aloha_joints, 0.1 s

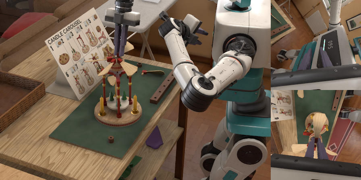R joints 116 -1 -102 63 -57 78 -15, 503 100 287, 6 24 -97, -97 23 0, 11. L joints 99 72 -76 138 -23 60 17, 192 57 365, -37 -81 -46, -47 -26 84, 32. Torso joints 364. Base. Camera 119 1633 1109, 17 -83 -53, -98 -20 0
[1.728, 1.257, -1.327, 2.410, -0.407, 1.041, 0.302, 0.25, 2.031, -0.016, -1.788, 1.100, -0.998, 1.354, -0.269, 0.08, 0.364, 0.000, 0.000, 0.000]

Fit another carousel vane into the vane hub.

[1.727, 1.258, -1.327, 2.410, -0.407, 1.042, 0.301, 0.25, 2.025, -0.007, -1.790, 1.116, -1.002, 1.341, -0.264, 0.05, 0.363, 0.000, 0.000, 0.000]
